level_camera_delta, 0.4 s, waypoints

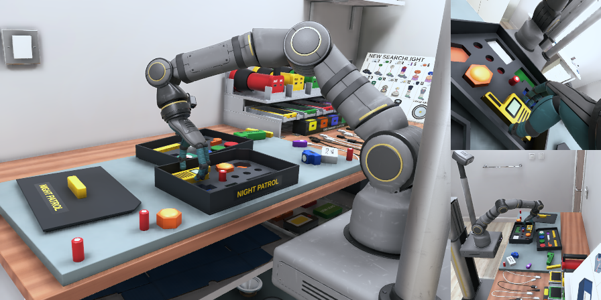R -63 301 845, -7 100 6, 68 9 -73, 47, tips 13 9 105, 18 69 106, 3 70 105. Base. Camera 360, 1 29 96, 100 -4 0

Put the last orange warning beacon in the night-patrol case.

R490469424497526497502t500499500i500500500m500501500 B500500500
